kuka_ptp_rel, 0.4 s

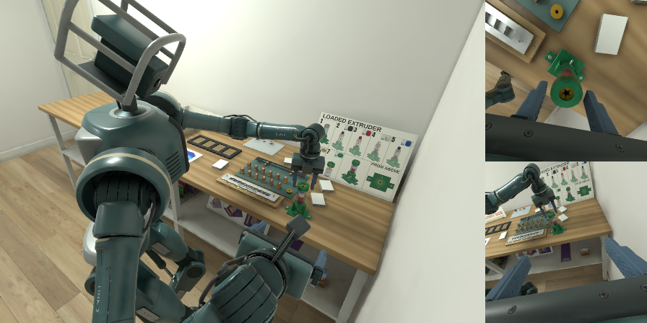R joints -2 54 46 118 -67 88 -27, 370 -353 1129, 54 73 -41, 78 -62 -7, 110. L joints 74 9 -62 61 -117 104 114, 573 69 939, 1 1 -100, 94 -35 0, 55. Torso joints 385. Base. Camera 219 -679 1510, 14 84 -52, 99 -13 4

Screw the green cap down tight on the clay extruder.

L: PTP_REL {A1 -0.12, A2 -0.08, A3 0.31, A4 0.00, A5 -0.32, A6 0.19, A7 3.54}
L: GRIP(33.6)
